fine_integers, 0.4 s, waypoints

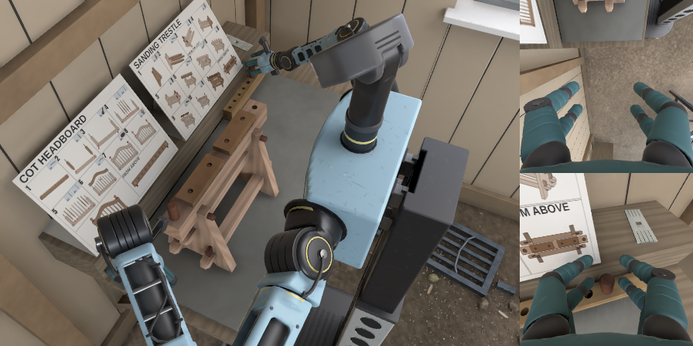R 579 -613 125, 82 -22 -53, -26 -96 0, 34, tips 19 -25 131, 19 25 131, -19 25 131, -19 -26 131. L 335 359 395, 10 -1 -99, -99 3 -10, 72, tips 19 44 131, 19 -44 131, -19 -44 131, -19 44 131. Base. Camera -14 578 1201, 26 -55 -80, -91 -42 0
57880,-61250,12483,26158,-3515,14560,3449,1856,-2541,13120,1857,2527,13107,-1857,2547,13107,-1857,-2575,13117,33468,35878,39465,-21348,22104,-1165,7224,1861,4409,13064,1857,-4435,13108,-1857,-4393,13097,-1857,4437,13054,0,0,0

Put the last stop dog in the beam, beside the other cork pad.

58169,-61461,11770,26125,-3561,14554,3442,1856,-2532,13138,1857,2569,13115,-1857,2500,13095,-1857,-2582,13111,33378,35885,39482,-21349,22103,-1181,7273,1860,4427,13064,1857,-4451,13110,-1857,-4404,13095,-1857,4504,13045,-4,-2,0
